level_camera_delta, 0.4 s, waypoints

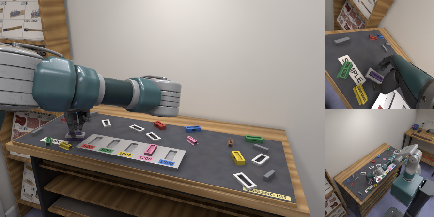R -322 405 818, 0 100 1, -5 -1 100, 46, tips 15 16 124, 24 77 126, 6 78 125, -10 40 66, -22 39 60. Base. Camera 456, 0 36 93, 100 -1 0

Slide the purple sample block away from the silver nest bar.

R501513500500500500500t500500500i500500500m500500500r500500500l500500500 B500500500
